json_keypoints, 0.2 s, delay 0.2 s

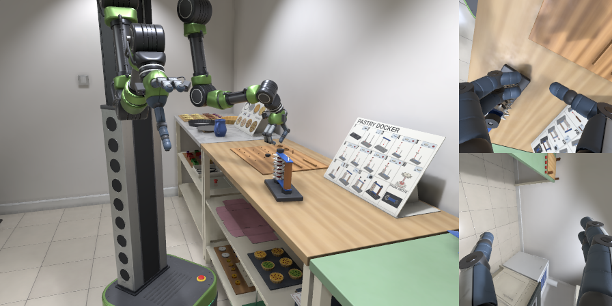R 533 -537 375, 74 -50 -45, 37 -25 89, 126, tips 0 -75 146, 12 74 147, -12 74 147. L 495 223 154, 0 -1 -100, 39 92 -1, 38, tips 0 28 129, 12 -27 131, -12 -27 131. Base. Camera 966 -1069 482, -46 85 -26, 88 48 1
{"right": {"points": [445.0, -476.4, 429.0, 505.9, -518.3, 309.5, 560.7, -555.4, 439.8], "thumb": [0.0, -74.9, 145.6], "index": [11.5, 73.7, 146.7], "middle": [-11.5, 73.7, 146.7]}, "left": {"points": [495.5, 223.9, 273.7, 506.4, 249.5, 153.5, 484.1, 196.5, 154.0], "thumb": [0.0, 27.8, 129.5], "index": [11.5, -26.9, 130.8], "middle": [-11.5, -26.7, 130.9]}, "base": [0.0, 0.0, 0.000]}

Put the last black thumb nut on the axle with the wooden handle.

{"right": {"points": [445.0, -476.1, 429.3, 505.7, -518.0, 309.8, 560.6, -555.2, 439.9], "index": [11.5, 73.6, 146.8], "middle": [-11.5, 73.6, 146.8]}, "left": {"points": [461.3, 285.4, 252.6, 462.6, 314.4, 132.7, 460.2, 256.8, 132.6], "thumb": [0.0, 27.7, 128.8], "index": [11.5, -27.3, 131.0], "middle": [-11.5, -27.0, 131.0]}}
